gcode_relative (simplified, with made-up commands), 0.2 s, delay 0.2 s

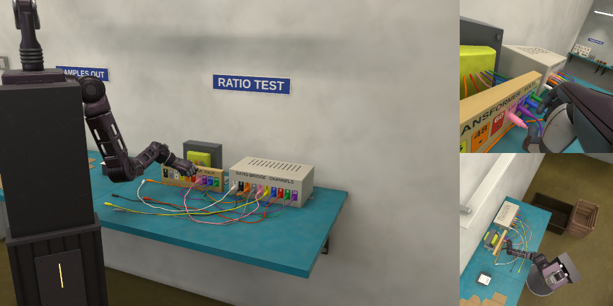R 252 -573 84, 23 -41 -89, -61 -77 20, 9, tips 14 24 90, 14 55 91, 6 36 62, -8 34 55, -18 33 50. Base. Camera -1385 -18 724, 87 -40 -30, -42 -91 0

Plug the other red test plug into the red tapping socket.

G91 G1 X-2.9 Y18.9 Z2.6 A1.5 B0.6 C8.0 S9.1
